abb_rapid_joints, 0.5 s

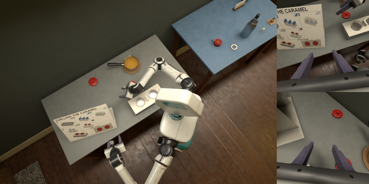R joints 71 31 -69 116 -138 93 67, 539 -83 145, 62 8 -78, 13 -99 0, 66. L joints 67 84 -36 119 -70 84 -8, 414 295 282, 39 -42 -82, -74 -68 0, 66. Torso joints 386. Base. Camera 115 301 1630, 19 -28 -94, -93 -35 -8
T_ROB_R: MoveAbsJ [70.6,31.1,-69.3,116.2,-137.7,92.6,66.6], vmax, fine, tool0;
T_ROB_R: g_MoveTo 65.7;
T_ROB_L: MoveAbsJ [66.9,84.0,-35.5,119.4,-70.2,84.1,-8.3], vmax, fine, tool0;
T_ROB_L: g_MoveTo 66.5;
Set_torso [385.6];
Set_base [0.0,0.0,0.0];

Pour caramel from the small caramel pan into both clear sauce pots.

T_ROB_R: MoveAbsJ [69.8,37.3,-67.4,113.1,-135.1,84.5,57.5], vmax, fine, tool0;
T_ROB_R: g_MoveTo 62.7;
T_ROB_L: MoveAbsJ [67.0,83.9,-35.5,119.5,-70.3,84.2,-8.2], vmax, fine, tool0;
Set_base [0.5,0.1,0.0];
